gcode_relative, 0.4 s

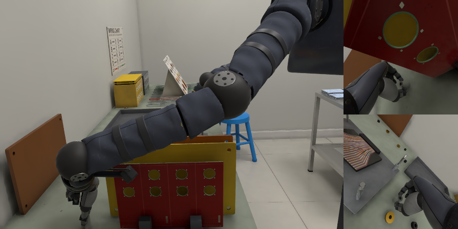R 568 39 33, 0 0 -100, 65 76 0, 8, tips 15 30 124, 15 63 125, 6 43 74, -10 40 66, -21 39 59. L 378 692 31, 16 16 -97, -72 69 0, 8, tips 15 -30 124, 15 -63 125, 7 -43 74, -10 -40 66, -21 -39 60. Base. Camera -166 980 448, 63 -72 -29, -76 -65 -5

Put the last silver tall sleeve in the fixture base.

T1 G91 G1 X-0.4 Y0.2 Z20.7 A0.0 B0.0 C0.0 S5.5
T1 M100 (thumb) 0.0 0.9 0.0
T1 M100 (index) -0.5 -1.3 0.1
T2 G91 G1 X0.2 Y0.3 Z20.5 A0.0 B0.0 C0.0 S4.2
T2 M100 (thumb) 0.1 -1.2 0.0
T2 M100 (index) 0.9 4.2 -1.1
